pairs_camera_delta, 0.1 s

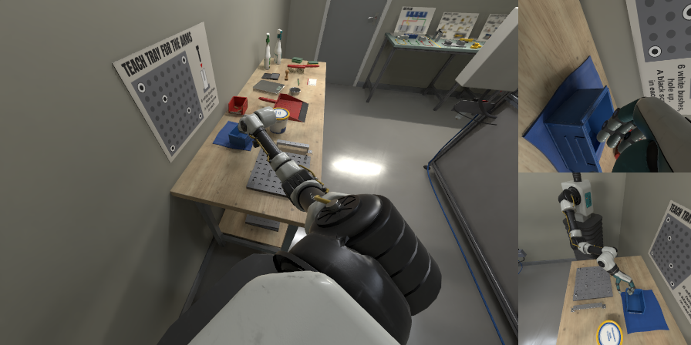R -47 -205 875, 18 6 98, -96 -21 19, 35, tips 15 21 124, 21 71 125, 4 72 125, -12 72 121, -28 74 110. Base. Head -43 50. Camera 1542, 0 -64 -77

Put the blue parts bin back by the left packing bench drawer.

position x=-4 y=-26 z=+21 rotation rx=+2.9 ry=-1.9 rz=-3.0 grip=-1 thumb thumb_x=+0 thumb_y=+1 thumb_z=+0 index index_x=+0 index_y=+1 index_z=+0 middle middle_x=+0 middle_y=+0 middle_z=+0 ring ring_x=+0 ring_y=+0 ring_z=+0 little little_x=+0 little_y=+1 little_z=+0 | base forward=+0 left=+0 turn_left=+0.0
